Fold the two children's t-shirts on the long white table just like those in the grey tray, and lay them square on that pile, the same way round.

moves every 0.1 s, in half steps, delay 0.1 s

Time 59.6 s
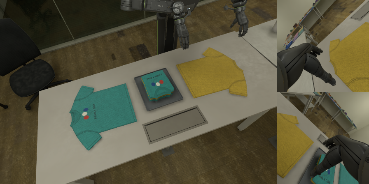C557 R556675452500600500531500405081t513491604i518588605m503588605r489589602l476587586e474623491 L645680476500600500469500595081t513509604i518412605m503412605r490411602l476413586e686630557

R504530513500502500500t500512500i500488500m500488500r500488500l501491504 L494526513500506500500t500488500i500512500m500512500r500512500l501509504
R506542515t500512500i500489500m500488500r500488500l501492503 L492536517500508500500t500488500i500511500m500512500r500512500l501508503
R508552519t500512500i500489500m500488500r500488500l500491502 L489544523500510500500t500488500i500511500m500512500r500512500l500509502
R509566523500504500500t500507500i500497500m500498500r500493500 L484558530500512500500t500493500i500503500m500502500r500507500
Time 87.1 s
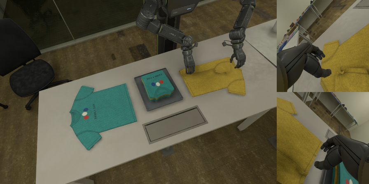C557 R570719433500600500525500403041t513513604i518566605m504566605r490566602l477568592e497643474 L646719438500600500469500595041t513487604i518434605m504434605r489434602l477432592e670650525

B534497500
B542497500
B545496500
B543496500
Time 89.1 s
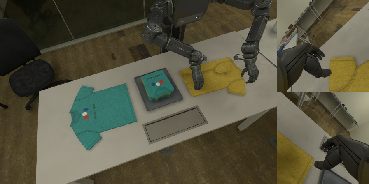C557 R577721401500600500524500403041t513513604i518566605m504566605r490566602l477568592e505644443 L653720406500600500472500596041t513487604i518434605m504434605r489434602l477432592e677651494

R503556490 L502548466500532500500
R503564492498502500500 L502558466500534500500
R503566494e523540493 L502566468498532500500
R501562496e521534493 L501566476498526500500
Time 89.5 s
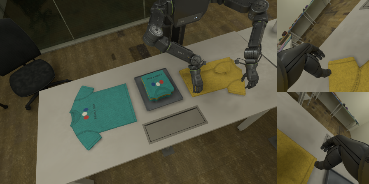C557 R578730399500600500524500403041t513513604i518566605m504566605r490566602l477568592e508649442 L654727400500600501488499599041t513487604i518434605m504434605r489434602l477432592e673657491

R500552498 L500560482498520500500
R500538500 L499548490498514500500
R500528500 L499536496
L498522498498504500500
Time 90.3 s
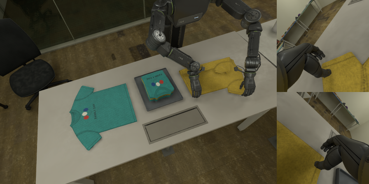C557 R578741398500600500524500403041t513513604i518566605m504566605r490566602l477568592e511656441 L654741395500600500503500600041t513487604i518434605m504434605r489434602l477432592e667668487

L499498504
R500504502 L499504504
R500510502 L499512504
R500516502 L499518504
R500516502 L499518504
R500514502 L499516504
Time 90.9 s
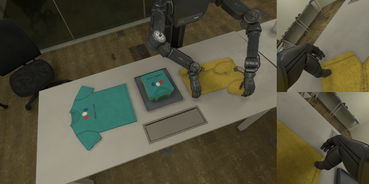C557 R578742398500600500524500403041t513513604i518566605m504566605r490566602l477568592e512657441 L654742396500600500503500600041t513487604i518434605m504434605r489434602l477432592e666669487

L499514504
L498510504
R500502502 L498508502
R500504502
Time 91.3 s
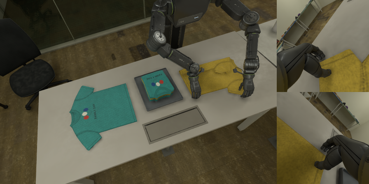C557 R578744398500600500524500403041t513513604i518566605m504566605r490566602l477568592e512659441 L654745396500600500503500600041t513487604i518434605m504434605r489434602l477432592e666671487

hold
L499504504
hold
R500504500t500500501
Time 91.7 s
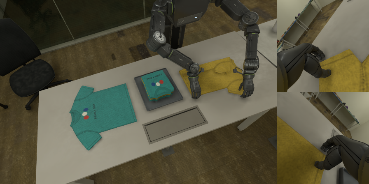C557 R578745398500600500524500403041t513513604i518566605m504566605r490566602l477568592e512659441 L654745395500600500503500600041t512488604i518434605m504434605r489434602l477432592e665671487

Lt501500501
hold
R498504502
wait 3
R498504502t500505500i500495500m500495500r500495500l500495500 Lt501495500i500505500m500505500r500505500l500505500
R497504506 L501504506
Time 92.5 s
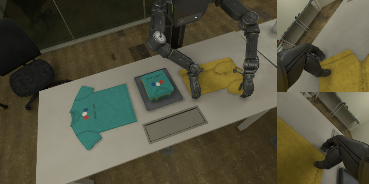C557 R578745398500600500524500403041t513513605i518566605m504566605r490566602l477568592e512659441 L654745396500600500503500600040t512487605i518434605m504434605r489434602l477432592e665671487

R497504508t500505500i500495500m500495500r500495500l500495500 L501504510i500505500m500505500r500505500l500505500
R497504510t500505499i500495500m500496500r500494500l500495500 L501504510t501495500i500504500m500505500r500505500l500505500
R497504510t500505499i500495500m500496500r500494500l500495500 L500504512t500495500i500504500m499505500r500505500l500505500
R497502510t500505500i500495500m500496500r500494500l500495500 L500504512t500495500i500504500m499505500r500505500l500505500
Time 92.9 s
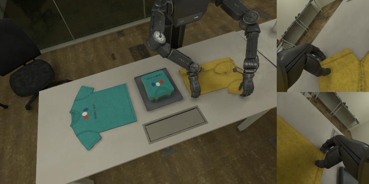C557 R578745399500600500524500403031t513517605i518560605m504561605r490560602l476562592e512659441 L654745397500600500503500600031t512483605i518440605m504440605r489440602l477439592e666671488

R499502510i500495500m500496500r500494500l500495500 L500504512t500495500i500504500m500505500r500505500l500505500
R499502510t500503500i500495500m500496500r500494500l500495500 L500504512t500495500i500504500m500505500r500505500l500505500
R497504510t500504500i500495500m500496500r500494500l501494500 L500504512t500495500i500504500m500505500r500505500l500505500
R496504512t500504500i500495500m500496500r500494500l501494500 L500504512t500495500i500505500m500505500r500505500l501505500
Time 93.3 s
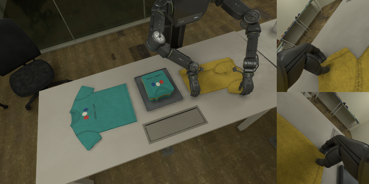C557 R578745401500600500524500403021t513522604i518554605m504556605r490552603l476555592e511659441 L654745398500600500502500600020t512478605i518445605m503446605r489446602l476445592e668670489

R496502512i500494500m500496500r500494500l500494500 L500504512t500495500i500505500m500505500r500505500l501505500
R496504512t500503500i500494500m500495500r500494499l500495500 L500504512t500495500i500505500m500505500r500505500l500505500
R497504510t500503500i500494499m500495500r500494499l500494500 L500504512t500495500i500505500m500506500r500505500l500505500
R497504510t500503500i500494499m500495500r500494500l500494500 L501504510t500495500i500505500m500506500r500505500l500505500
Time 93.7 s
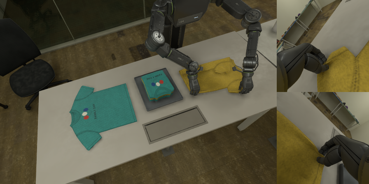C557 R577745402500600500524500403010t513527604i518548606m504550605r490545602l477548592e510659442 L654745399500600500503500600009t512472605i518450605m503451606r489452602l477451592e669669489

Rt500503500i500495499m500495500l500494500 L499504508t500495500i500506500m500506500r500505500l500505500
Rt499503500i500495499m500495500r500497500 Lt500495500i500506500m500507500r500505500l500505500
Rt499504501i500495499m500495500 Lt500494500i500507499m500507499r500505500l500504500
Ri500495499m500494500 Lt500495499i500505498m501504498
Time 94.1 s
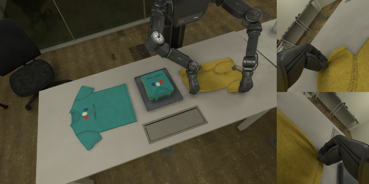C557 R577745403500600499524499403002t513530604i518544606m504545606r490539602l476541592e510659442 L654744400500600499503501600001t513469605i518454606m503457607r489458602l476457592e670669490

Rt499506500i499499500m500494500l500499500 Lt501487496i499508497m501506497
Rt500510497i499494498m500496498 Lt501486496i499509497m501507497
Rt502524490i498485494m501492495 Lt501485495m501508497
Rt504536480i497478489m501488493 Lt501484494i499510496m501508496
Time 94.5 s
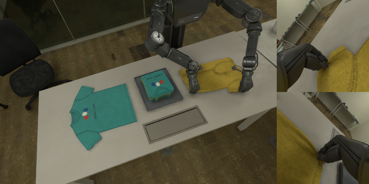C557 R577744403500600499524499403000t513531606i518544606m503542607r490538602l476540592e509659442 L654744400500600499503501600000t512468606i518456606m503457607r489462602l477460592e670669490

Rt505538478i497477488m501487493 Lt502482494i498510496
Lt502481493i498511496m501508496
Ri497477488 Lt502480493
Rt504537478 Lt502479492i498512495m501509496
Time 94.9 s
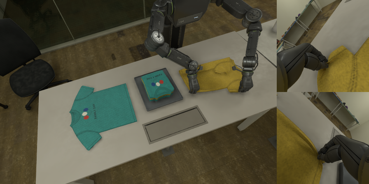C557 R577744403500600499524499403000t514533605i519543606m503540606r490538602l476540592e509659442 L654744400500600499503501600000t512468606i518456606m503458607r489462602l477460592e670669490

Lt502477491i498512495m500509495
R500504502 L499504504i498513495
R500502502 L499496506502502500500t502475490m500510495
R499498504502500500500 L499486510t503474489i495512495
R499496506 L498476512t503473488m501510494
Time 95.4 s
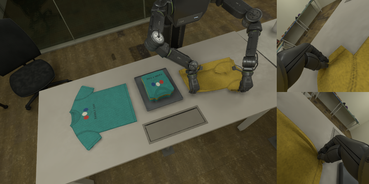C557 R577744403500600499524499403000t514533605i518543606m502540605r490538602l476540592e509659442 L654744401500600500503500600000t512468606i522461605m503458607r489462602l477460592e671669490

R499492506 L498468514t503472488i494511495m500511494
R499488508 L496462516t503472487
R497486510 L495458520t502471486i494512494
R497484510 L495454524t503470485i496515493m497512493
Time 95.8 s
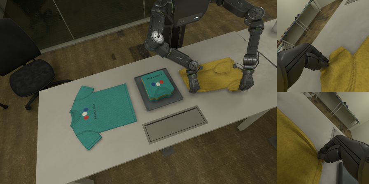C557 R577744404500600500524500403000t514534605i518543606m502540605r490538602l476540592e509658442 L654740402500600500503500600000t513467606i520459605m507457608r489462602l477460592e673666492

R496484512 L494454528t503469484i496516492
R496482512498500500500 L492450531t503468484i496517492m498513493
R496482516 L491448537498498500500t504467483i497518491
R496480518494500499500 L488444543494498499500t505466482i498519491e534466533
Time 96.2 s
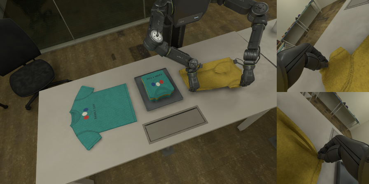C557 R576741405500600500524500403000t514534605i518543606m502540605r490538602l476540592e507657442 L653733406500600500503500600000t512467605i518458606m504457607r489462602l477460592e678661495

R495480522490498499500 L487444553492496501500t506466481i497519490m502514492e539466541
R495480524484500496500e490498503 L486446561488492500500t506466481e542472550
R492482527478500495500e481502506 L485448569482490502500t506465480i497520490
R492484531473500492500 L482454576476488501500t507465479i497521489m503515491
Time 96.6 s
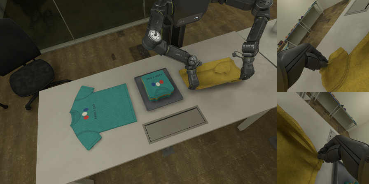C557 R576738408501600495524495403000t514534605i518543606m502540605r490538602l476540592e505656443 L651724413500600496501504600000t511464605i518458605m502457608r489462602l477460592e684656502

R491486535469500492500 L481458582470486500500t507464478
R491490537463500491500 L479468588466482498500i497521489m503516491
R491492539459500491500 L478476592462480497500
R491496539455500490500 L478488594460480497500
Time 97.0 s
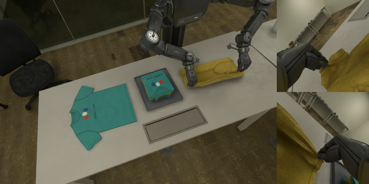C557 R574736412505598479523478405000t514534605i518543606m502540606r490538602l476540592e501659444 L648717425502598481494519598000t510463605i518459605m502456608r489462602l477460592e692657513

R499500542457498486500e482576518 L476498592460480497500e517548553
R518506549466494484500e458634547 L480504578464482495500t508465478
R504504533471498488500e428678592 L482508560472486496500
R480504514474504497500e426662601 L486512549478490495500
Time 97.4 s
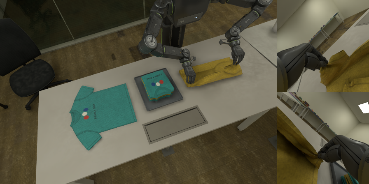C557 R575735418512590458522456413000t514536604i518543606m502540606r490538602l476540592e498670446 L645716439508592461484540590000t510462604i518460605m502455609r489462602l477460592e696664523

R465502504474506499500e445608584 L486514543482490496500
R473506507474504499500e471566557 L488518545480490495500
R486510516472502496500e484550542 L488526549478488495500e492556515
R491512521472500494500e491548541 L483532554476488495500e484598544
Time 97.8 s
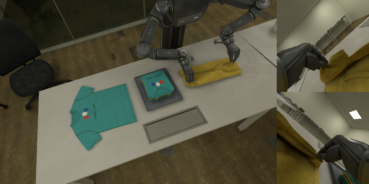C557 R573735420514583446520444419000t514536604i518542606m502540606r490538602l476540592e489691460 L643718446513586451480551584000t509462604i518460605m502455609r489462602l477460592e695669525

R493514525473500492500e493548541 L482540558474488495500e472632575
R493516525473500492500m502489493e495546542 L486544559477488493500e464636592
R493516523476500495500e499540538 L491550555479488493500e461614588
R495516520480500495500e500534534 L494550548483490494500e462586574
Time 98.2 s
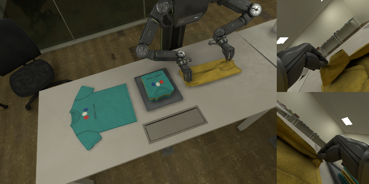C557 R572737423516574434518432429000t514536604i518542606m503540606r490538602l476540592e487699466 L641723454518579441476562575000t509462604i518460605m502455609r489462602l477460592e692687534

R496516516484500496500e500528528 L493550539487492494500e464566558
R496516514488500496500e501524524 L494548533491494495500e470552549
R496514512492500499500e501520522 L492544529492496497500e472542543
R497514510494500499500e499518522 L493542525e475534537
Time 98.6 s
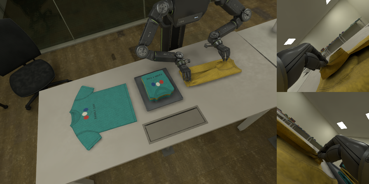C557 R571739426518566427516425436000t514536604i519542606m504541606r490538602l476540592e487704471 L640731461524573436475569568000t509462604i518461605m502455609r489462602l477460592e686699545

R497512508e499516520 L495538520e478526531
R497510506e500514518 L496536516e481522526
R499510506e500512518 L496532514e483518522
R498508504e500512516 L498528512e486516518
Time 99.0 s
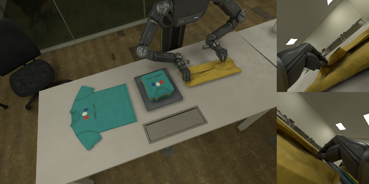C557 R571742427518565426516424437000t514536604i519542606m504541606r490538602l476540592e487706475 L639738464525571434475570566000t509462604i518461605m502455609r489462602l477460592e683704551

L499518508
hold
hold
R500500502
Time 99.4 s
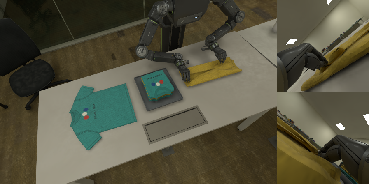C557 R571743427518564426515423437000t514536604i519542606m504541606r490538602l476540592e487708477 L639741465525571434475570566000t509462604i518461605m502455609r489462602l477460592e681706553

L498500502
R500500502
hold
L500500502
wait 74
R500498500502500500500 L500494498502498500500
R500496500e497502508 L501490496504498501500e498502504
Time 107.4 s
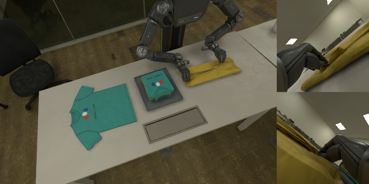C557 R571743427518564426515424437000t514536604i519542606m504541606r490538602l476540592e487708477 L639741466525571434475570567000t509462604i518461605m502455609r489462602l477460592e681706553

R500492498504500501500e496504512 L501484494506498501500e495502505
R501490496506500501500e494506513 L501482492506500503500e497502508
R501488494508500503500e495504509 L504478488508498503500e498502504
R501488494510500503500e495502507 L504472484510498503500e498504500
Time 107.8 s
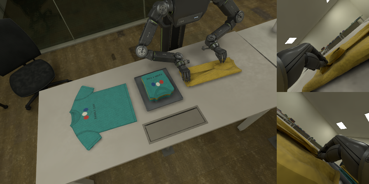C557 R571742427518567428516425435000t514536604i519542606m504541606r490538602l476540592e486708478 L639739464525574437473568569000t509462604i518461605m502455609r489462602l477460592e680706554

R501486490512500504500e498500504 L507466479514498504500e495506495
R504484488514500504500e498500502 L508462473515498506500e493508491
R504482484518500504500e500502502 L511460463519498507500e490510483
R505482478522500505500e502502500 L512456453521498509500e487512472
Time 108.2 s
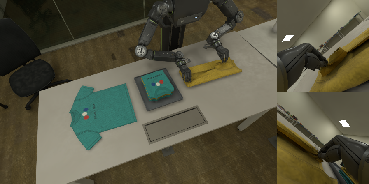C557 R571740425516572432517430430000t514536604i519542606m504541606r490538602l476540592e486709479 L640734461523579443471561573000t509462604i518460605m502455609r489462602l477460592e680707553

R506480470526500505500e507496491 L516452438523500509500e487512456
R506482467528500506500 L519452428523502509500
R508484471526500505500 L516460436519502508500
R504490482522500505500 L512476457513502506500
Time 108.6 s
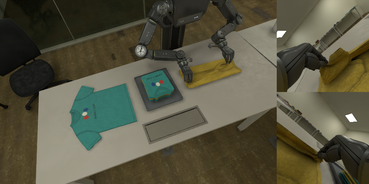C557 R572738421514581443519442421000t514537604i519543606m504541606r490538602l476540592e486708478 L643728451519587454468550580000t509462604i518460605m502455609r489462602l477460592e678709547

R500496498508500501500 L503502494502498500500
R498506514496500499500 L495524526490496497500
R495512522488500498500 L489540541483496494500e479526554
R495514524486500498500 L488546543481496493500e468532562
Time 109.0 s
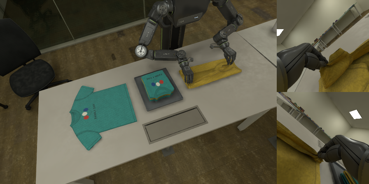C557 R572738420513584447520445419000t514537604i519543606m504541606r490538602l476540592e487707476 L643728449519587455467549580000t509462604i518460605m502455609r489462602l477460592e678709544

R495514520486500496500 L489544535483496494500e469528556
R496514516488500496500 L492540529487496494500
R496512512 L495534522491496495500
R499510510494500499500 L496530518493496495500
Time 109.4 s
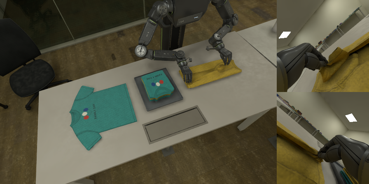C557 R572740423514579441519439423000t514537604i519543606m504541606r490538602l476540592e486709479 L642735455523582448467557575000t509462604i518460605m502455609r489462602l477460592e673713553

R499508508494500499500 L496524512492496497500
R499508508494500499500 L497520510494496497500
R497506506 L497516508
R498504504496500499500 L497514506496498498500
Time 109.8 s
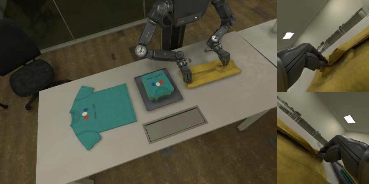C557 R572741424515578439519437425000t514537604i519543606m504541606r490538602l476540592e486710481 L641739456526579445466561572000t509462604i518460605m502454609r489462602l477460592e671715556

hold
R500502502
L500500502500500500500
hold
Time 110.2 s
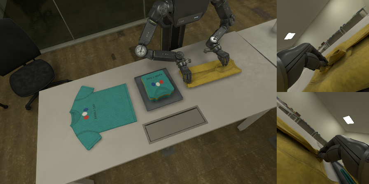C557 R571742424515577438519436426000t514537604i519543606m504541606r490538602l476540592e486711481 L641740457527578444467562571000t509462604i518460605m502454609r489462602l477460592e670716557

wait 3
R500496502t503529483i497481491m501491495r500502500l500502500 L499498508t508470483i498516492m502515491r500498500l499498500
R499494504t500510495i499497498m500505499r499510501l498511501 L496498514t505491495i500500499m501499498r499490501l498490502
R497492506t499486500i500516500m499521501r498523501l499524501 L496496518t503516501i501480502m501487497r499479501l499477501
R497490506t498477501i500522500m499521499r499522500l501524500 L494494517t504525501i500475501m500482496r500474501l501476500
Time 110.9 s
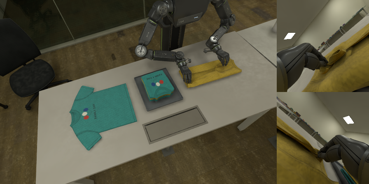C557 R571742424515577438519436426000t515537604i519543606m505542606r489541602l476543592e486711481 L641740457527579444467562571000t509461604i518460605m503453609r489459602l475457592e670715557

R497490508t499472501i498519499m499517499r501514499 L494492515t505530501i499475500m500482497r500483499
R497488510t499484500i499512499m499509498r502509499l501508498 L494490513t501517500i499487499m500490499r501492499l502492498e494502513
R496488512t500494500m499504500l501503499e494506513 L496488512t500506500i500496499m500497500r501497499e490504517
R496488514i500501500m500502500e495508520 L496486512t499500500e490506519
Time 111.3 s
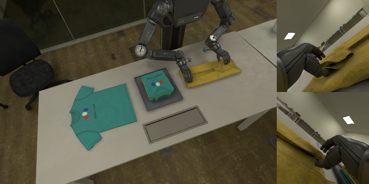C557 R571740425515577438519436426039t512513604i518565605m503564605r489563602l477566592e486710481 L640739460527579444467562571041t513487604i518434605m503433605r489435602l476433592e670715559

R496488518r500501500l500501500e495510524 L496486516i500501500
R493488519t500501500e493508523 L496486516
R494488517502500500500e493508521 L496486516502502500500
R496490514504500501500e496506518 L496486512504504502500
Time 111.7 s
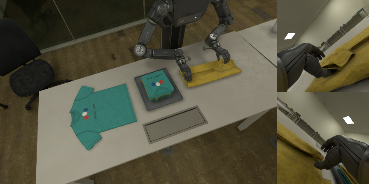C557 R570738427515577438519436426042t513512605i518566605m503566605r490566602l477568592e485711485 L640737462527579444466562571041t513487604i518434605m503434605r490434602l477432591e668716562

R496488512508500501500e495504509 L496486512508506503500
R496486514510500501500 L496482512511508505500
R494482515514500502500 L496478514515512506500
R494476517516500504500e493498505 L494474513517514508500
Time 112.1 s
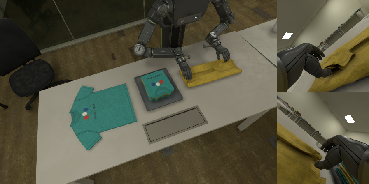C557 R570737429515579441519439423041t513513605i518566605m503566605r490566602l477568592e484712487 L639735464524581447468559574041t513487604i518434605m503434605r490434602l477432591e671714562

R493472519520500505500e497502510 L493468511521518509500
R493468521524500505500e502508512 L491464507525522507500
R493462521530502506500e514516514 L490460499530528506500
R497456520531504506500e540540531 L489458495532532504500
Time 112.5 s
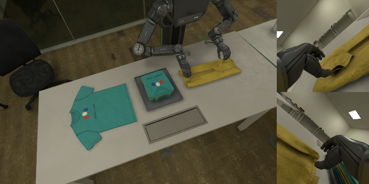C557 R569733433513585449520447417041t513513605i518566605m503566605r490566602l477568592e483712488 L638731465516588454472548583041t513487604i518434605m503434605r490434602l477432591e676710561

R502454516531504506500e591582588 L487458490530530504500
R504456515528504504500e668612653 L487462488526528503500
R495464511526506505500e747604697 L488464486524526503500e531464446
R485474510525510507500e797558697 L488468482522526503500e525466443
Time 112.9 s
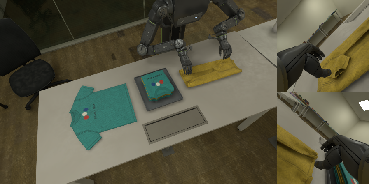C557 R569726435510593464520463409041t513513605i518566605m503566605r490566602l477568592e495723499 L636725464507594468486533593041t513487604i518434605m503434605r490434602l477432591e683704553

R481490508519508507500e742514642 L486468480522524503500
Re647492577 L488476482518520502500
hold
L493492495
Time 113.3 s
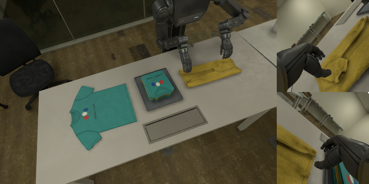C557 R568722437506597475518474405041t513513605i518566605m503566605r490566602l477568592e533730524 L634720462502598479498521598041t513487604i518434605m503434605r490434602l477432591e686699544

hold
hold
R500500502
B500502500
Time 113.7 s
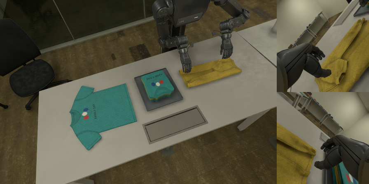C557 R567723437506597475518475405041t513513605i518566605m503566605r490566602l477568592e536730525 L633719461501598481501519598041t513487604i518434605m503434605r490434602l477432591e686699543

B500512500
B500525499
B501533499
B501530499
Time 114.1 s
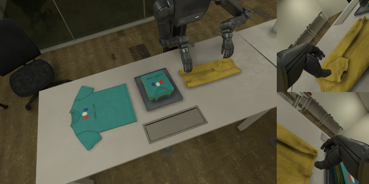C557 R571723438506597475517475405041t513513605i518566605m503566605r490566602l477568592e540730527 L637719462502598481501519598041t513487604i518434605m503434605r490434602l477432591e691699544

B500517499
hold
hold
hold
